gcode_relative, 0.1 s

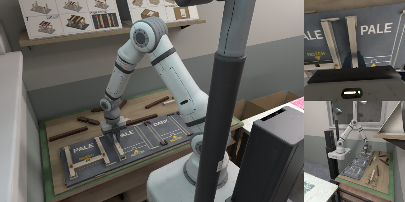R 455 208 59, 0 0 -100, -6 -100 0, 17. Base. Camera -311 446 751, 74 -43 -51, -51 -86 -1

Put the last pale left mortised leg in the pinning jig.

G91 G1 X0.0 Y0.0 Z0.0 A0.0 B0.0 C0.0 S0.0
